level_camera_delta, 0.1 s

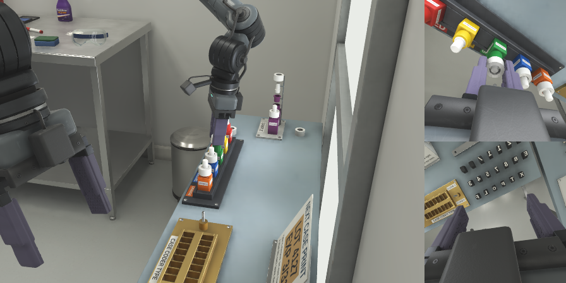R -160 314 398, 30 94 -17, -49 0 -87, 94. L 15 492 975, -11 99 3, 16 4 -99, 27. Base. Camera 586, 0 46 89, 100 -1 0

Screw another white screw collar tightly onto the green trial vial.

R500500500 L502502500500500500488 B500500500
